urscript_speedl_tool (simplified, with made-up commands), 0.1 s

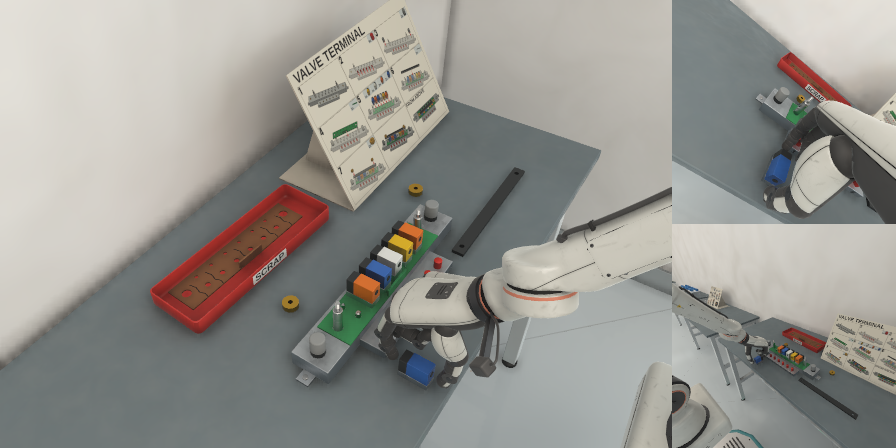R 115 837 560, 0 100 0, -83 0 56, 43, tips 21 22 176, 21 111 178, 9 62 105, -14 57 93, -31 55 84. Base. Camera 1695, -1 69 72, 100 1 0

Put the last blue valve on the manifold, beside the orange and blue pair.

speedl(in_tool([0.006, 0.001, 0.004, 0.00, 0.00, 0.00]), a=5)
rq_move(175)
set_thumb([0.000, 0.000, 0.000])
set_index([0.000, 0.000, 0.000])
set_middle([0.000, 0.000, 0.000])
set_ring([0.000, 0.000, 0.000])
set_little([0.000, 0.000, 0.000])
set_base([0.000, 0.000, 0.00])
